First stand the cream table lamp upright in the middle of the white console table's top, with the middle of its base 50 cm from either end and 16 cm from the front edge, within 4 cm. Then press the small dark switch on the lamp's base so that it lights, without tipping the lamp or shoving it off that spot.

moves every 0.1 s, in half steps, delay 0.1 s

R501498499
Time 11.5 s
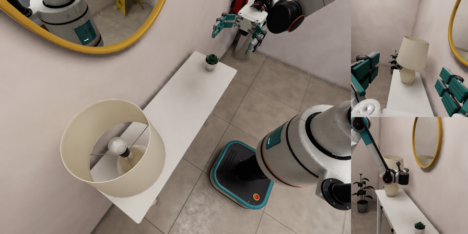C563 R545587365437507423423501564120e620500348

R501500499
R503508497e499512501
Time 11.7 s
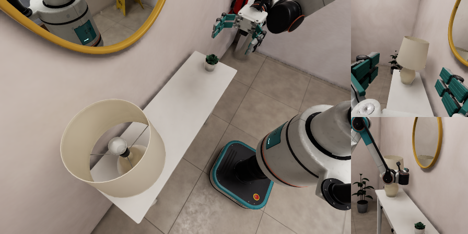C563 R545588365437507423423501564120e620500348

R503520497e500526500
R501532499e500536500
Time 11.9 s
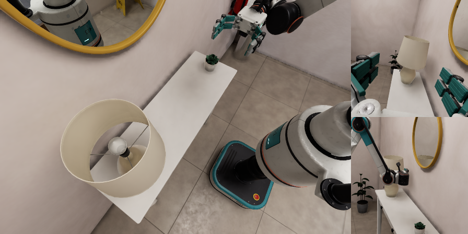C563 R545590365437507423423501564120e620502348

R500540497e496542507
R500548497e495546509
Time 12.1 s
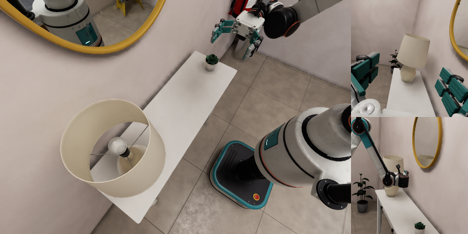C563 R545595365437507423423501564120e620507349

R501544499e496544507
R501536499e499540501
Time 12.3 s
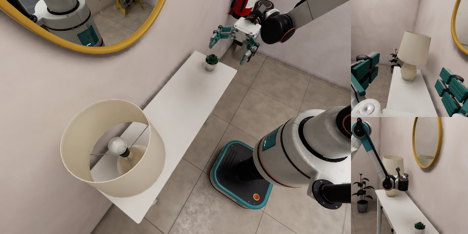C563 R545600365437507423423501564120e619512350

R503536497e500540500
R503536497e499540501
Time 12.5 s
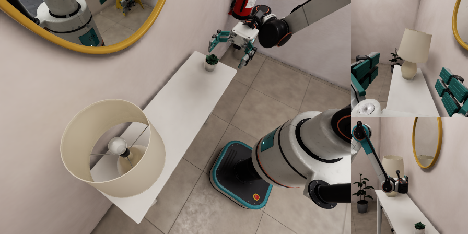C563 R545606365437507423423501564120e619516349

R501534499e500540500
R501536499e500542500
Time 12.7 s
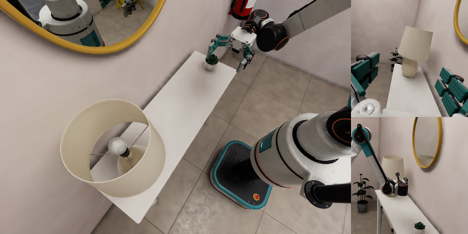C563 R545609365437507423423501564120e619520349

R501542499e497544503
R501538499e497542503
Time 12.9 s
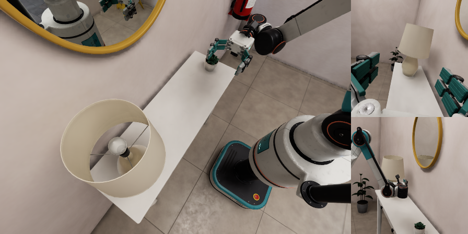C563 R545614365437507423423501564120e619525349

R501536499e500540500
R501536499e499540501
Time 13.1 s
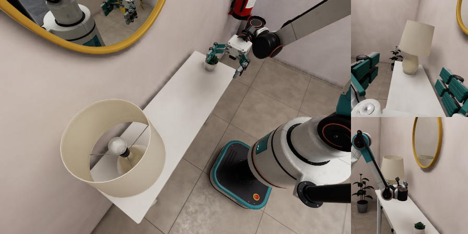C563 R545618365437507423423501564120e619530349

R501534499e499540501
R501538499e499542501
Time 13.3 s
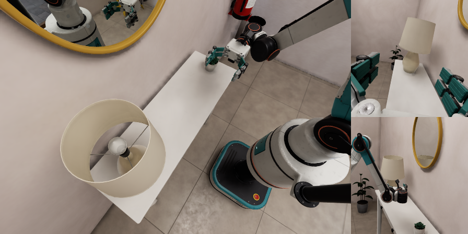C563 R545622365437507423423501564120e619534349

R501538499e499542501
R501538499e499540501
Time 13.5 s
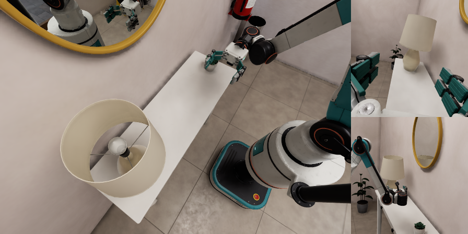C563 R545627365437507423423501564120e619539349

R503532497e500538500
R501526499e503536491
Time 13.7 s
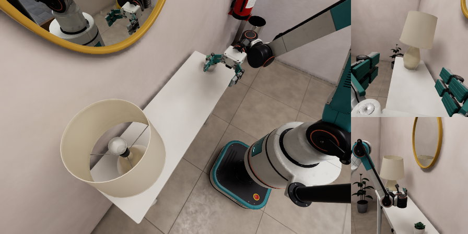C563 R545631365437507423423501564120e620543349

R500520497e503530491
R500510497e500516497
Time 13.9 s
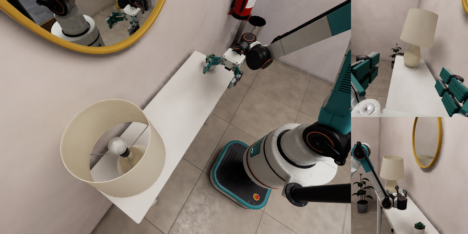C563 R545634365437507423423501564120e620546348

hold
hold
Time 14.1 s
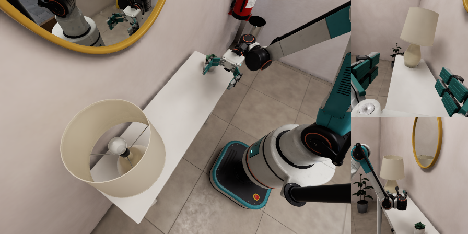C563 R545634365437507423423501564120e620547348

hold
hold
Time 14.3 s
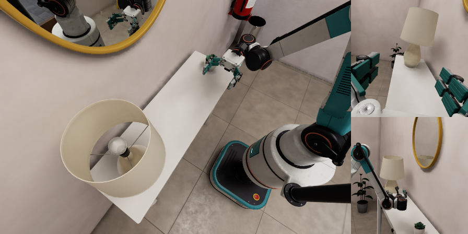C563 R545634365437507423423501564120e620547348

R500498497
R493496493501508501500
R481494488504516504500
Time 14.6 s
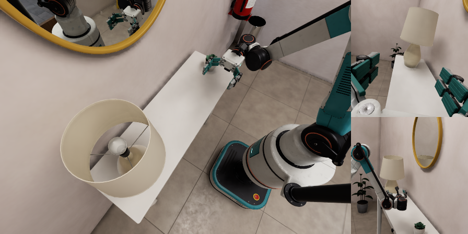C563 R545634365436507424423501564120e620546347

R470490482504522507500
R460488481504528507500
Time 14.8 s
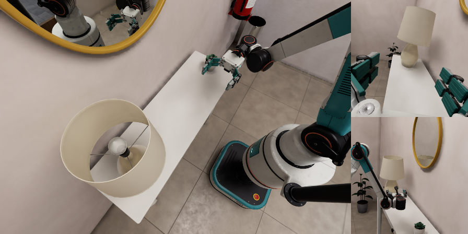C563 R542633364430507428428498570120e621544344

R456488480504534507500
R454488476506536508500
